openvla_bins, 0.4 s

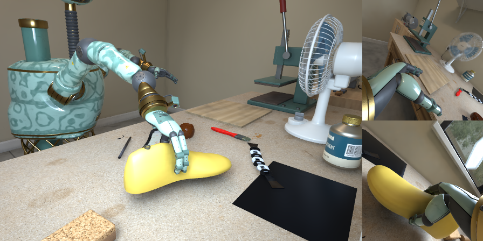R -15 90 499, 8 99 11, 47 6 -88, 51, tips 13 8 105, 18 72 105, 3 71 105. L -67 -189 1087, 40 57 -71, -85 -6 -53, 81, tips 13 10 103, 18 -89 104, 3 -89 105. Camera 307, 4 -95 -32

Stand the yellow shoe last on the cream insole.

108 132 118 126 182 145 115 128 128 128 128 128 128 128 128 128 128 128 128 128 128 128 255 128 128 128 128 128 128 128 128 128
